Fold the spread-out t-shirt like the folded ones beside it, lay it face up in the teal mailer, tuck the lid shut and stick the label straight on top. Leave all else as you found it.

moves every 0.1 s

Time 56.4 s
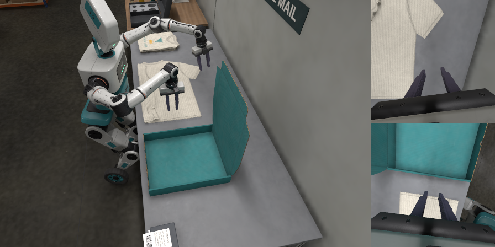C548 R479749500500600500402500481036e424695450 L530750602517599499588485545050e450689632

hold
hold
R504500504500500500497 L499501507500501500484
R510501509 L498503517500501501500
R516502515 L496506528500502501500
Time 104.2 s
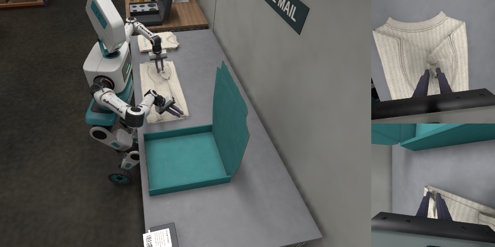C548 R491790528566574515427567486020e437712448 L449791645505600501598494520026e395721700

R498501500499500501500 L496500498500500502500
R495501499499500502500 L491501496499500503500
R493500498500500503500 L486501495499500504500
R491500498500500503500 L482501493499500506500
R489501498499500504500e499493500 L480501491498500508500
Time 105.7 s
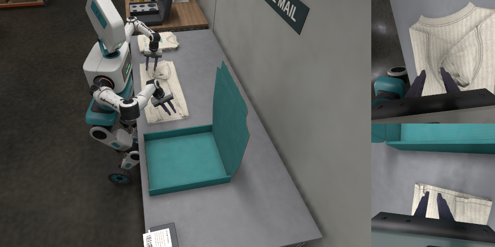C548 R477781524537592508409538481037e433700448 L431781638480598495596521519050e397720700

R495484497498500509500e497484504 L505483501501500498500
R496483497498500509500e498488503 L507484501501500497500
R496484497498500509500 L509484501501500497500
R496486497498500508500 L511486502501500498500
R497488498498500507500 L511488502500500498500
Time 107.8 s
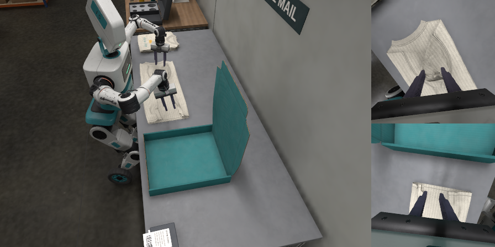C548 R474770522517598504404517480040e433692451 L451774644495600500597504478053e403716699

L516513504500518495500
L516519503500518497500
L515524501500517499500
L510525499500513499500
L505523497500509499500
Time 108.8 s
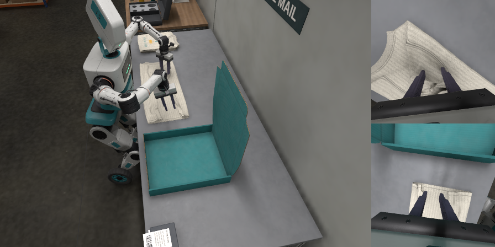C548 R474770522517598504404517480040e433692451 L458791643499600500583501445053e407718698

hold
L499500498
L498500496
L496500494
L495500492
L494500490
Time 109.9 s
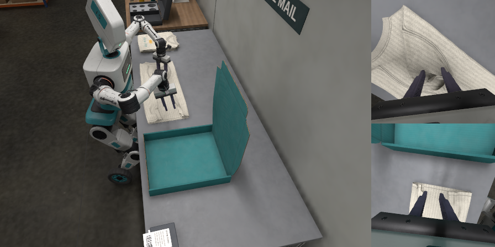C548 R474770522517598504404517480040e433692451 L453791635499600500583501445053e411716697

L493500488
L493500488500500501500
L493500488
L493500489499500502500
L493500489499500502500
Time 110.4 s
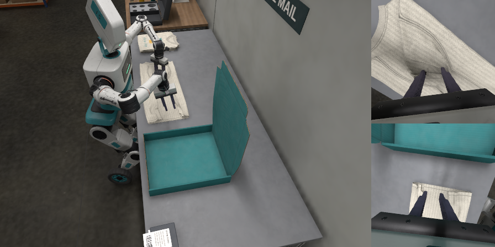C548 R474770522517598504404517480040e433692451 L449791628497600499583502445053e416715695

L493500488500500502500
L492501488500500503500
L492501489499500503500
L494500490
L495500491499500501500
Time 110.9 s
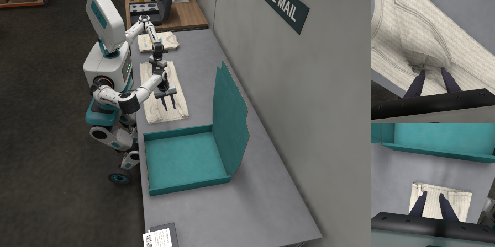C548 R474770522517598504404517480040e433692451 L445791622493600499583505445053e422714692

L496500493499500502500
L497500495
hold
L499500499
hold
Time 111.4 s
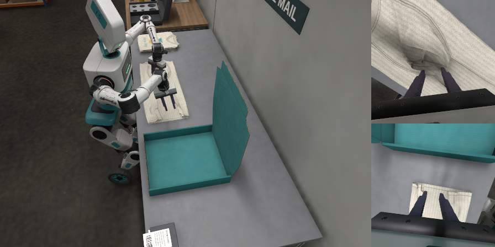C548 R474770522517598504404517480040e433692451 L443791620491600498583506445053e424713691

hold
R497500498500503502510 L501496500
R494500497500505503500 L501491500500501500500
R490499496499507505500 L502485499500501499500
R486500494499510507500 L503481498500501499500e501489497
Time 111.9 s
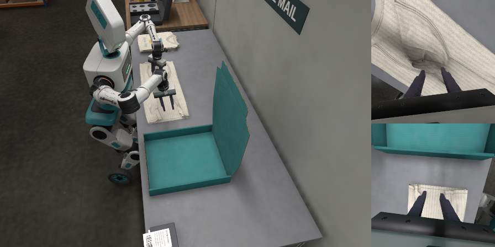C548 R471770521511599502401511489050e433692451 L444786619492600498583505444053e424712691

R484500494499512508500 L505479497500502499500
R483500494499513509500 L507480495500503499500
R484500496500515507500 L509485492500504499500
R484501496500516504500 L512489489500506499500
R484501497500516501500 L517491484500508499500
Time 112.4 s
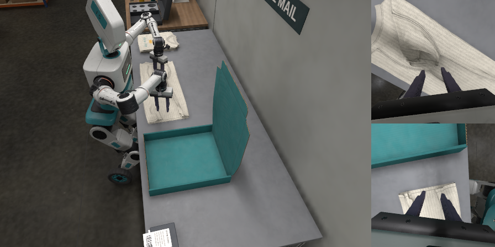C548 R461770518500600500401500516050e431692450 L449777615494600499578504437053e428707688

R485500498500517500500 L522492479500509499500
R486501498500517500500e493494497 L526493474500509499500
R486502498500517501500 L530494470500509498500
R485501498500517501500 L532494466500509498500
R485501499500517500500 L532495463500509498500
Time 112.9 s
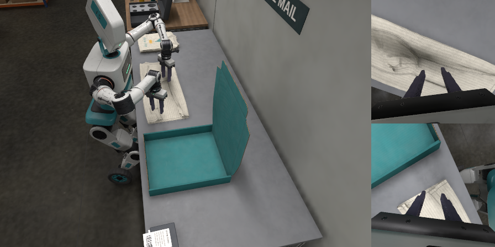C548 R453771517500600500412500548050e427690448 L465773599496600500565503424053e444701672

R487502499500517500500 L532496461499509498500e527493460
R488502499500517500500 L533496460499509498500
R488502500500517500500 L531497460500508498500
R489503500500516501500 L528498460500508498497
R491503500500516501500 L525499461499509498500
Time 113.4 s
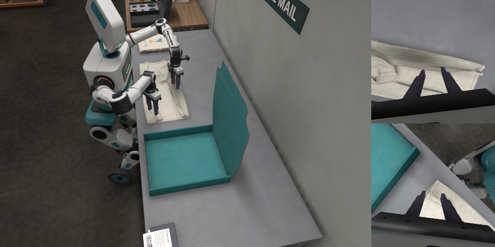C548 R447772517500600500432500573050e425689447 L482772576498600501552502415052e458700649

R492503501500516500500e498495501 L522499462499509498500
R493504502500514500500e499495502 L519502463499509498500
R493506502500513500500 L517505463499509498500
R494508502500513500500 L516508463499509499500
R495510502500512500500 L516510462500509499500e504507458
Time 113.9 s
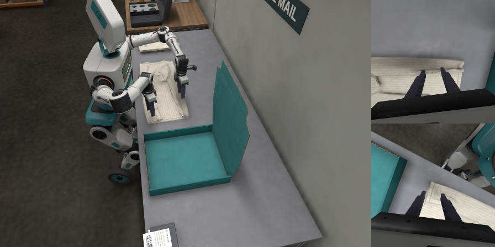C548 R443776518500600500454500589050e425687448 L491774555499600500536500407050e463703627

R495511503500512500500 L515512461500509499500e501508456
R495512503501512500500 L514514461499508499500e499512457
R496511503501511500500 L512515465499507499500
R496510503500510500500 L510514470500507499500
R498508502500507500500 L508510477500505499500
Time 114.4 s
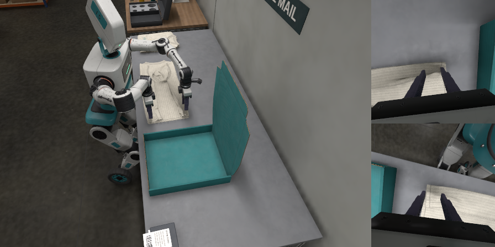C548 R441782519500600500474500596050e428688450 L497781536499600501522501402050e462710603

R499505502500504500500 L506507484499503499500
R500502501500502500500 L503504492499502499500
R500501501500501500500
hold
hold
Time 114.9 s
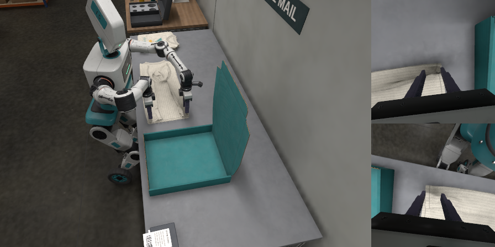C548 R441783520500600500477500597050e429688450 L498783533500600500520500402050e461712598

R500502500500500500504 L500502500500500500504
R499504501 L500504500
R498507501 L500508501
R498510502 L500510502
R498511503 L499511502
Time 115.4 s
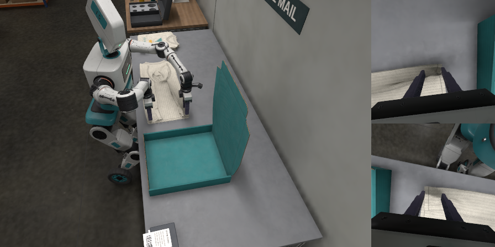C548 R440787520500600500477500597054e431690451 L498786533500600500520500402054e461713598

R498510503e507501506 L499510502
R499508502e505500504 L500508501
R500506501e503501502 L500506500
hold
hold
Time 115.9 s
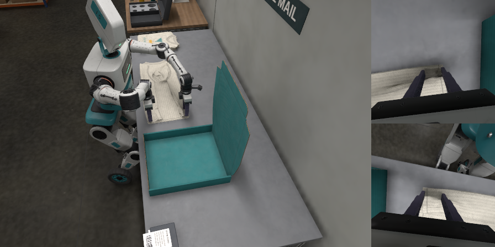C548 R440790521500600500477500597054e434690453 L498790534500600500520500402054e461715599

hold
R500501500 L500501501
R500502500 L500502501
R500504500 L500504500
R500505500 L500505500
R500506500 L500506500
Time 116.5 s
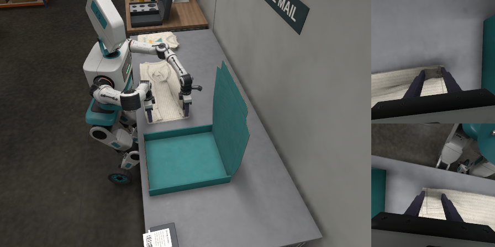C548 R440792521500600500477500597054e434691454 L498791534500600500520500402054e461716599

R500506500 L500506500
R500506500 L500506500
R500505500 L500505500
R500504500 L500504500
R500503500 L500503500
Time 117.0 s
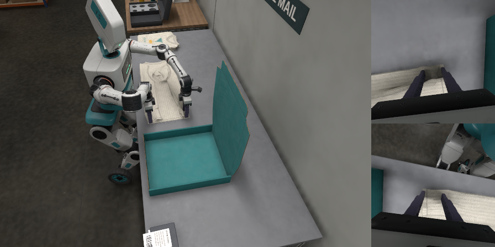C548 R440794521500600500477500597054e435692454 L498794534500600500520500402054e461718599

R500503500 L500503500
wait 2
R500502499500500500492 L500502500500500500493
hold
R500503500
L500502500500500500504
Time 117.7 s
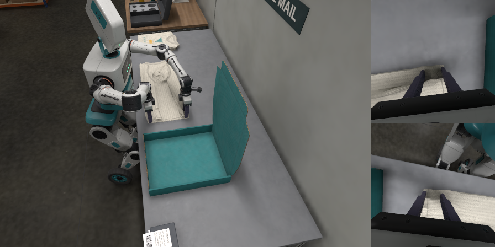C548 R440794521501600500477500597046e435693454 L498794534500600500520500402054e461718599

hold
hold
hold
L500502500500500500490
R500502499500500501495 L500502500500500500493
hold
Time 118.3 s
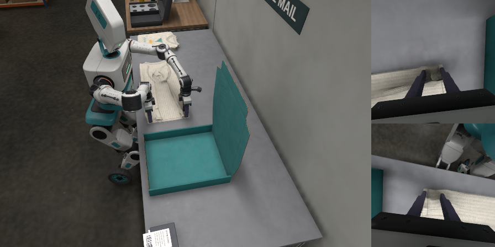C548 R440794521500600500477500597046e435693454 L498794534500600499520499402048e462718599

R500503499 L500502500501500501504
hold
L500502500500500500500
hold
hold
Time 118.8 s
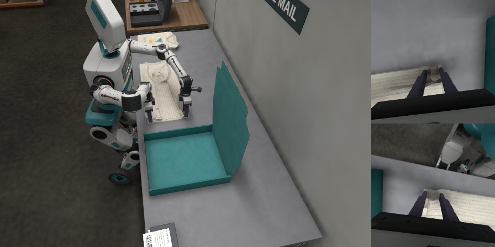C548 R440794521500600500477500597042e435693454 L498794534500600500520500402042e461718599

hold
R500503499500500500493 L500502500500500500493
hold
hold
L500502500500500501504
hold
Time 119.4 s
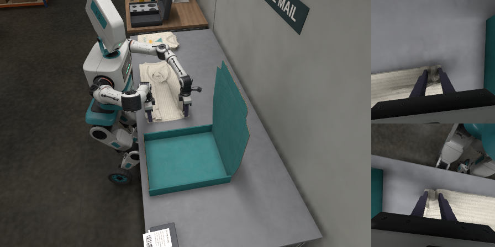C548 R440794521501600501477500597035e435693454 L498794534500600500520499402035e461718599

hold
hold
R500503499499500501494 L500503500501500500493
hold
hold
R500503499500500500500 L500502500500500500504
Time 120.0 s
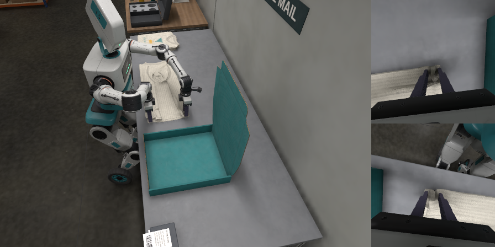C548 R440794521500600500477500597031e436693454 L498794534500600500520500402029e461718599

hold
hold
R499503499500500501493 L500503500500500500493
hold
R500503499499500500500
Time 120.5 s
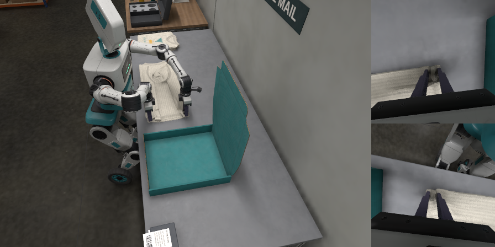C548 R440794521500600501477499597023e435693454 L498794534500600500520500402030e461718599

L500503500500500501504
L500503500500500501504
hold
hold
R499503499500500501494 L500503500500501500492
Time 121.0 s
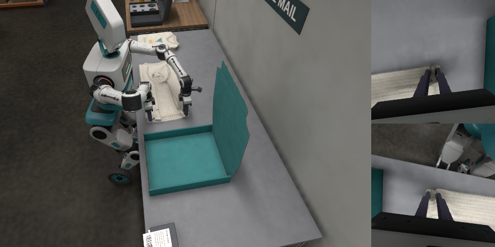C548 R440794521501600500476500597023e436693454 L498794534500600500520500402017e461718599

hold
L500503500500500500500
hold
hold
hold
R500503499499500500493 L500503500500500500494
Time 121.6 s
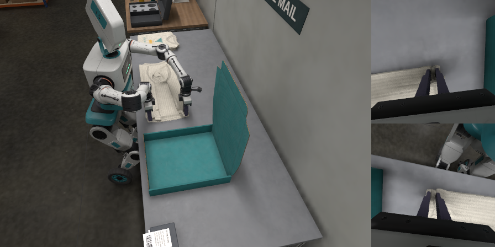C548 R440794521500600501476500597018e435693454 L498794534500600500520500402017e461718599

hold
hold
R500504499500500501500
hold
hold
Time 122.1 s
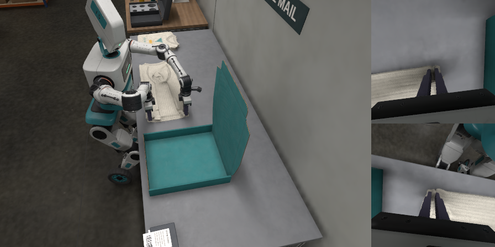C548 R440794522500600500476500597012e436693454 L498794534500600500520499402012e461718599

R500503499500500500495 L500504500500500501495
hold
R500504499500500501495
hold
hold
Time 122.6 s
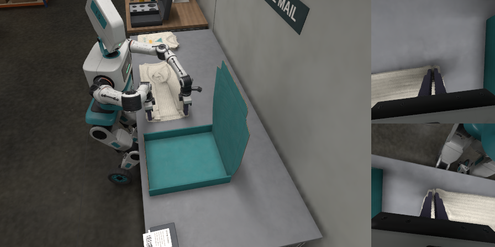C548 R440794522500600501476499597009e435693454 L498794534500600499520499402008e461718599

hold
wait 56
R500499500 L500499501
R499493502 L499493503500500500500e501491506
R498485505 L499485506499500499500
R498478508 L498477509498500499500
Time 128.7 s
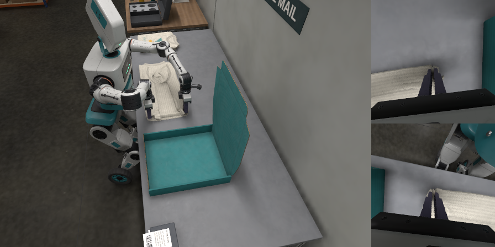C548 R439789523500600501476499597008e435691455 L497789536501600499520498402008e462714602

R498473511 L497473512497500499500
R497470513 L497471514497500499500
R496470516e496480513 L497470516497500499500
R496472518e497480516 L496471517497500499500e499481528
R496473519e499484516 L495472519497500499500
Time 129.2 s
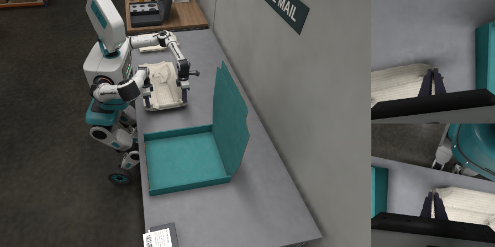C548 R437773532500600500476500597008e433681460 L496773544504600492520492402008e463705617

R496473519500501500500e500485516 L495473520497500499500
R496473520 L496473520497500499500
R495473520500500500500 L496472520496500499500
R495473520 L495473520496501499500
R496473520 L495473520496501499500
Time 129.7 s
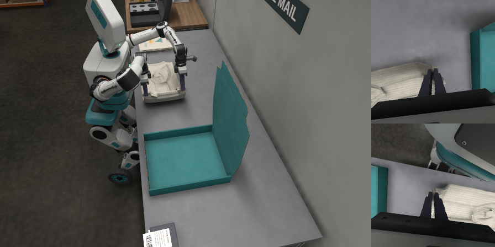C548 R435757543501600500477500597008e433673469 L493757555507599485519484403008e461698634

R496474521 L496474521497500499500
R495475521 L496474522497500499500
R495475522 L495475522496500499500
R495476523 L495476523496500498500e487492528
R495477523 L494477523496500498500
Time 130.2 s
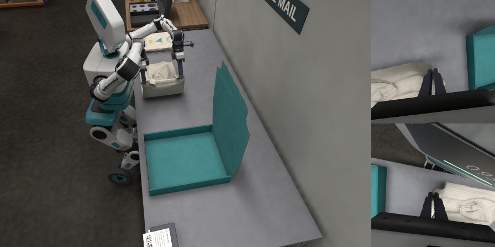C548 R432743555500600500476500597008e432666479 L490743568510597477518476405008e456694649

R495477524 L494476523496500498500
R494477525 L495477525496501499500
R494478525 L495478526495501499500
R494480526 L494481526495500498500
R494482527e494490527 L494482527496500498500
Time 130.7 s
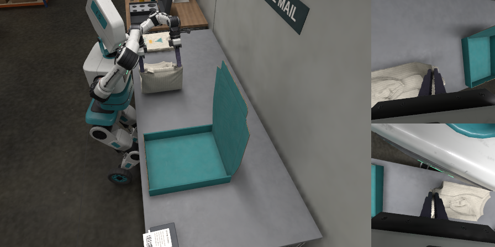C548 R429731569500600500477500597008e430661492 L487731582514594469517467407008e447694665

R494484529 L494484528496501498500
R494486529e500499528 L493486529496501498500
R494489527e505505526 L494489527496500499500
R495492523e503503523 L495491523496500499500
R496494518 L496493518
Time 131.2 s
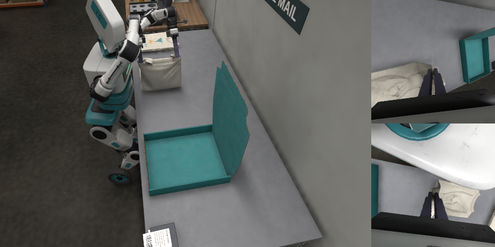C548 R426725583500600500477500597008e430660507 L484724596517591461515459410008e437697678

R497496513 L497496513499500499500
R499498506 L498499506499500500500
hold
hold
R500500500
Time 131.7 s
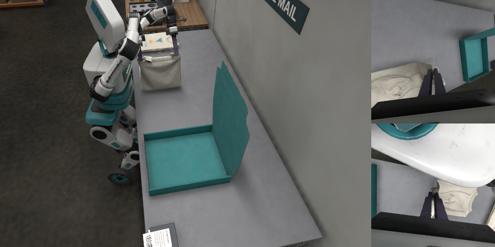C548 R425724586500600500477500597008e429660511 L483724599517590460514458410008e435698680

hold
hold
hold
hold
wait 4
R501499500 L501500500
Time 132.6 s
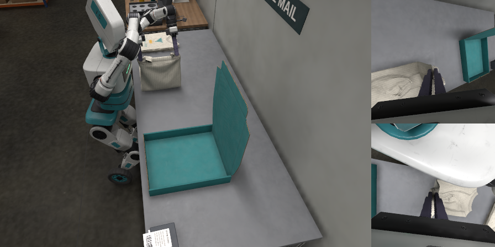C548 R425724586500600500476500597008e429660511 L483724599517590460514458410008e435698680

R504499500 L504500500 B497500500
R507500500 L507500500 B493500500
R508500499 L509499500 B490500500
R510500499 L511499499 B488500500
R512500499 L512500499 B488500500
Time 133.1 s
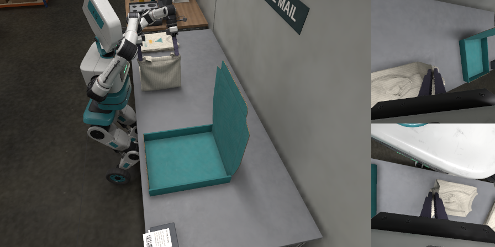C548 R425724586500600500477500597008e426661511 L484724599516590460514458410008e433698679

R512500500 L512500500e503497496 B488500500
R510500500 L510500500 B490500500
R507500500 L507500499500500499500 B492500500
R505500500 L505500500 B495500500
L502500500
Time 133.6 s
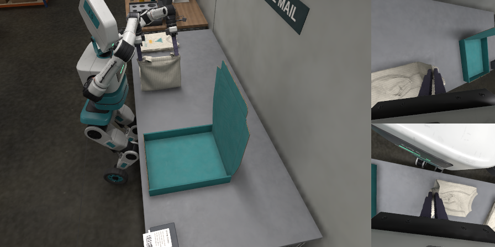C548 R425724586500600500476500597008e423662511 L483724599517590460514458410008e429697677

R501500499 L501500499 B501500501
L501500498 B501500503
R500500499500501500500 L501500498 B500500504
R499500499 L500500498500501500500 B500500505
R500500498500501500500 L500500497 B500500506
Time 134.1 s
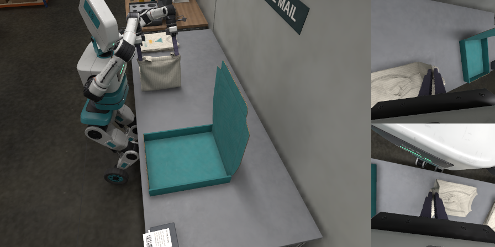C548 R425724586500600500476500597008e424662511 L483724599517590461515458410008e429697677

R502500498 L502500496500501500500 B500500508
R501500497500501500500 L502500495500501500500 B500500509
R501500497500502500500 L501500494500502500500 B500500510
R501500496500502500500 L502500492 B500500512
R501500496500502500500 L503500492500502500500 B500500513
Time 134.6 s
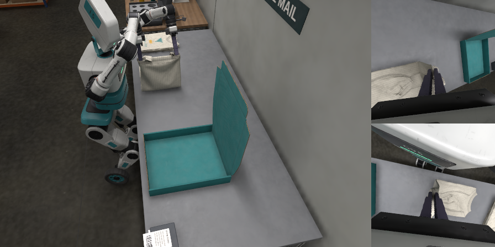C548 R425724587500600500475500597008e426662512 L483724601517590461516458411008e427697677

R502500495500502500500 L503500491499502500500 B500500514
R502500495500503500500 L503500489499503500500 B500500515
R502500494500503500500 L504500488500503500500 B500500516
R502499493500503500500 L504500487500503500500 B500500517
R503499493500503500500 L504499487500503499500 B500500518
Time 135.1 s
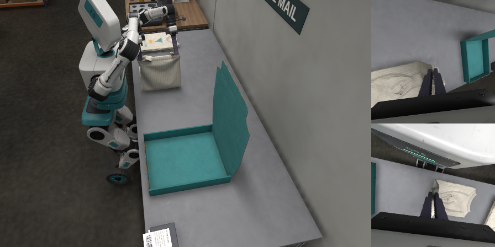C548 R425724587500600500474500597008e429661512 L483724602517590461517458411008e424696677

R503500493500503500500 L504499486500503499500 B500500519
R503500493500503500500 L504500485500503500500 B500500520
R503500492500504500500 L505500484500504500500 B500500520
R503500491499504500500 L505500484500504500500e508495489 B500500521
R503500491499504500500 L505500484499504500500 B500500522
